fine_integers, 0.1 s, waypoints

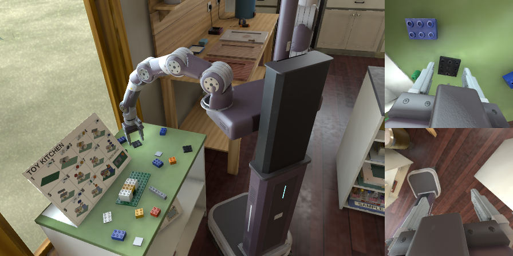R 263 -398 305, 0 0 -100, 0 -100 0, 94. L 422 494 31, 0 0 -100, 14 -99 0, 62. Base. Camera -754 634 945, 74 -30 -60, -41 -91 -5
26271,-39753,30502,-31406,-3,33,9400,42222,49360,3064,-31323,-2249,0,6211,0,0,0

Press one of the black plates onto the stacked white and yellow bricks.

26164,-39701,30545,-31404,-2,17,9400,42205,49378,1852,-31389,-2511,59,6211,14,-9,-4
